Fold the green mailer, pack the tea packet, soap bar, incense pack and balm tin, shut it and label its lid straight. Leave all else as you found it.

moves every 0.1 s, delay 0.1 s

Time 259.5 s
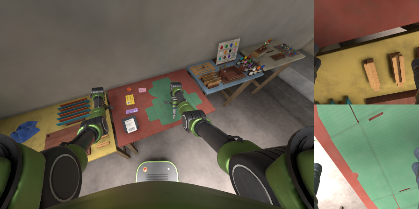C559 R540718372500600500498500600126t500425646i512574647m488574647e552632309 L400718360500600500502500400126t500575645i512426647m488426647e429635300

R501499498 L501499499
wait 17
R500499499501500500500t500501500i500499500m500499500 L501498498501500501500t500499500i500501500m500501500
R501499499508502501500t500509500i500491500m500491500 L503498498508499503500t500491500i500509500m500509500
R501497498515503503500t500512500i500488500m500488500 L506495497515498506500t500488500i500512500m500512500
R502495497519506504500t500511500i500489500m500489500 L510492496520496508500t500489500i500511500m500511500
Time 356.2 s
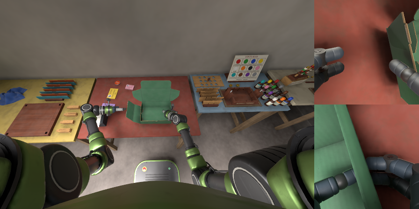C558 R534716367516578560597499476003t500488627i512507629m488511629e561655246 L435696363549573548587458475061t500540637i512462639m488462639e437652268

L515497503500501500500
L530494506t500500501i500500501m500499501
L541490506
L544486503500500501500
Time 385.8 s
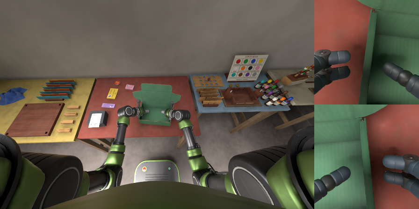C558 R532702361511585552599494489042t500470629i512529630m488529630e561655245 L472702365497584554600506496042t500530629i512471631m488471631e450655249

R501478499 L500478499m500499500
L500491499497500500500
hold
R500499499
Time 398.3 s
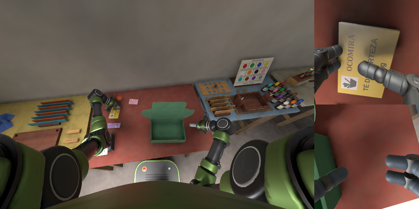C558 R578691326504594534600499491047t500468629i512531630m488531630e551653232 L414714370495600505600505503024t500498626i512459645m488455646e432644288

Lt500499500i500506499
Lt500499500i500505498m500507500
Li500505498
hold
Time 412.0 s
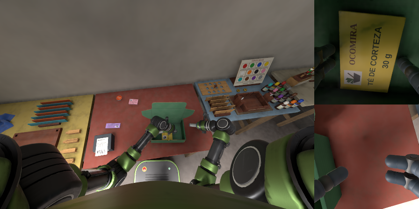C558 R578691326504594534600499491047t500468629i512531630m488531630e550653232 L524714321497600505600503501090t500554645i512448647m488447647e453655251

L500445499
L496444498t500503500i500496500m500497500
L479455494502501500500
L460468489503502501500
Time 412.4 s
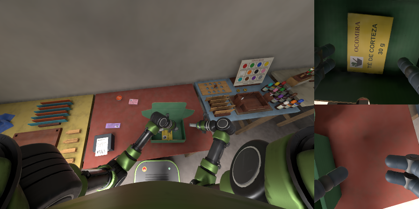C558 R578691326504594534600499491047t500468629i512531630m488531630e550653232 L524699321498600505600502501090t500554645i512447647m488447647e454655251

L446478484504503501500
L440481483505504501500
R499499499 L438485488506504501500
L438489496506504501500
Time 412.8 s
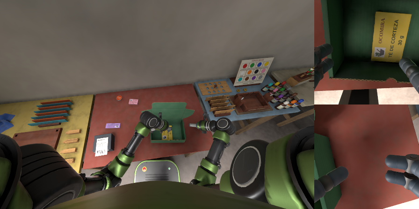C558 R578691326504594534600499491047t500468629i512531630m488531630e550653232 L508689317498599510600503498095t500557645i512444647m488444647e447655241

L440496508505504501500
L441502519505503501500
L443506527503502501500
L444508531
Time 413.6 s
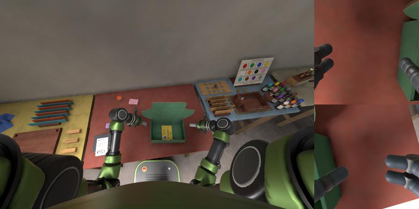C558 R578691326504594534600499491047t500468629i512531630m488531630e550653232 L468690329498598517600503493095t500557645i512444647m488444647e450655237

L459509544
L470508552
L483507558
L492506562
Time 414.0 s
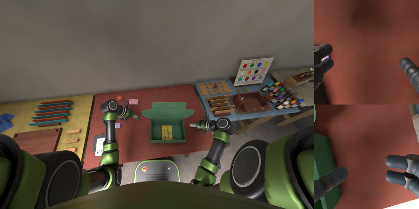C558 R578691326504594534600499491047t500468629i512531630m488531630e551653232 L453694346498599517600504493095t500557645i512444647m488444647e448655257

L498506563
L500506563
L500506563
L500505563
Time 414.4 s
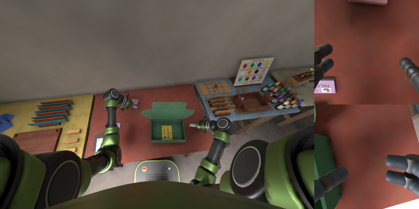C558 R578691326504594534600499491047t500468629i512531630m488531630e551653231 L452696365497599517600504493095t500557645i512444647m488444647e447652272

L500505563
L500505559
L500503541
L500501520
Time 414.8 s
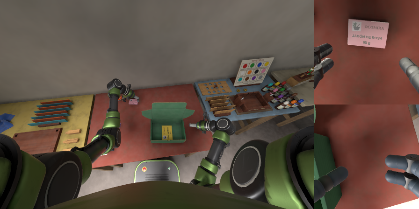C558 R578691325504594534600499491047t500468629i512531630m488531630e550653231 L451698387497599517600504493095t500557645i512444647m488444647e445643293

hold
hold
hold
hold
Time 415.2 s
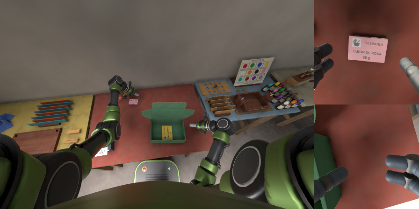C558 R578691325504594534600499491047t500468629i512531630m488531630e550653231 L451699392497598517600504493095t500557645i512444647m488444647e444639298

L500512499
L499524499
L499532498500499500500
L499534498
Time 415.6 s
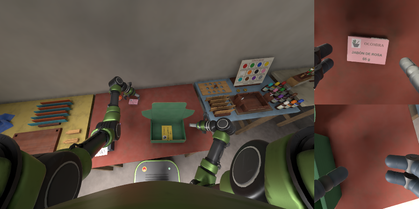C558 R578691325504594534600499491047t500468629i512531630m488531630e550653231 L451702392497598517600504493095t500557645i512444647m488444647e444639298

L499530497
L499525497501499500500
L500515498
L500508499
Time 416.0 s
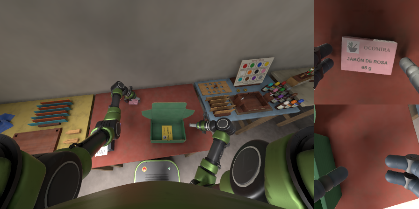C558 R578691325504594534600499491047t500468629i512531630m488531630e550653231 L451713392497598517600504494095t500557645i512444647m488444647e444638299

L500502499
hold
hold
Lt500495500i500503499m500503499
Lm500504499
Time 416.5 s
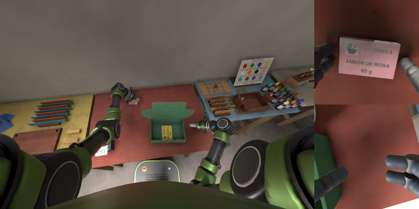C558 R578691325504594534600499491047t500468629i512531630m488531630e550653231 L451715392497598518600504494096t500557645i512444647m488444647e444638300

Lt500494500i500504500m500504500
Lt500494500i500505500m500506500
Lt500494500i500506500m500506500
Lt500494500
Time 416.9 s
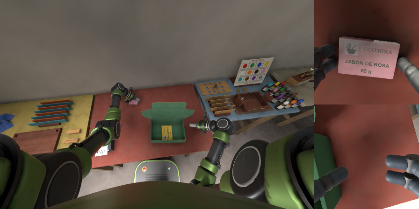C558 R578691325504594534600499491047t500468629i512531630m488531630e550653231 L451715392497598518600504494084t500552645i512450647m488451646e444638300

Lt500493501i500505500m500506499
Lt500493499i500505498m500506497
Li500505497m500504498
Lt500499500i500504497m500502500
Lt500495501i500504501m500505501
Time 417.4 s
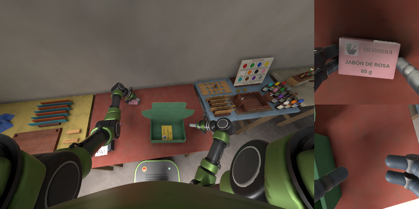C558 R578691325504594534600499491047t500468629i512531630m488531630e550653231 L451715392497598518600504494077t500549644i512455645m488455644e444638300

Lt500492501i500506502m500508501
Lt500488501i500508502m500509500
Lt500488500
hold
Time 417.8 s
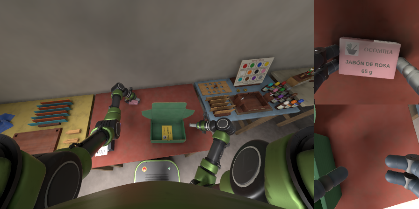C558 R578691325504594534600499491047t500468629i512531630m488531630e550653231 L451715392497598518600504494076t500549645i512456646m488456645e444638300

hold
Li500508499
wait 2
L500490499
L500479499
L500469500
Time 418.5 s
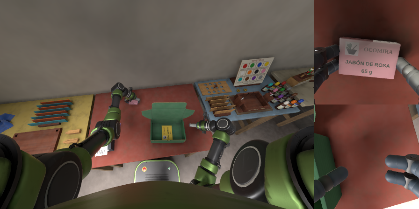C558 R578691325504594534600499491047t500468629i512531630m488531630e550653231 L451714392497598518600504494075t500549645i512456646m488456645e444638299

L500468499
L500476499
hold
hold
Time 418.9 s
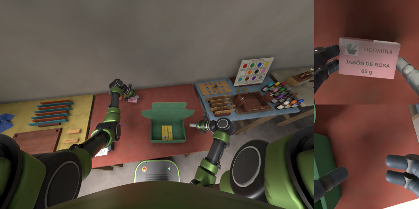C558 R578691325504594534600499491047t500468629i512531630m488531630e550653231 L451704392497598518600504494075t500549645i512456646m488456645e444640297

hold
hold
L495494479
L491490458
L493487441
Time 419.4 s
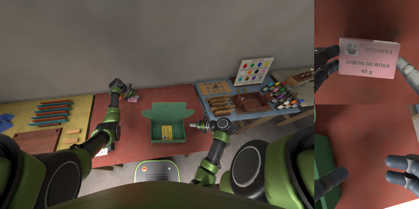C558 R578691325504594534600499491047t500468629i512531630m488531630e550653231 L451704391497598518600504494075t500549645i512456646m488456645e444641296

L499485437
L507485437
L512486438
L516486438
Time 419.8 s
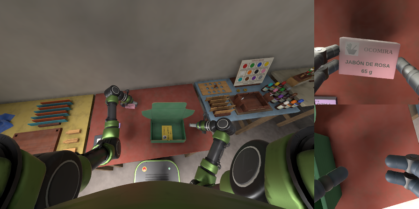C558 R578691325504594534600499491047t500468629i512531630m488531630e551653231 L450699371497598518600504494075t500549645i512456646m488456645e446650276

L518486438
L519486438
L519486438499499500500
L518486439499498500500
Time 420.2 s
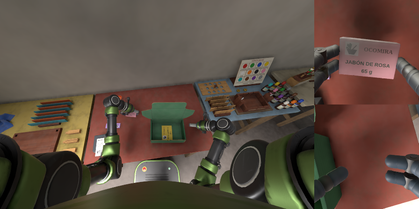C558 R578691326504594534600499491047t500468629i512531630m488531630e550653231 L456694347497598518600504494075t500549645i512456646m488456645e449655251

L519486440
L525488443500498499500
L533489449500498499500
L545493464499497500500
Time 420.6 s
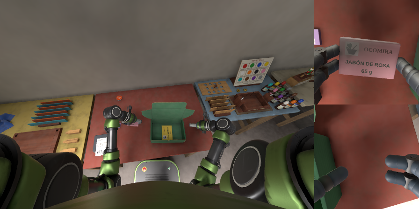C558 R578691326504594534600499491047t500468629i512531630m488531630e551653232 L464690327496598518600504497075t500549645i512456646m488456645e450654232

L555497480
L561501492500498500500
L564502498500498499500
L565503500500498499500
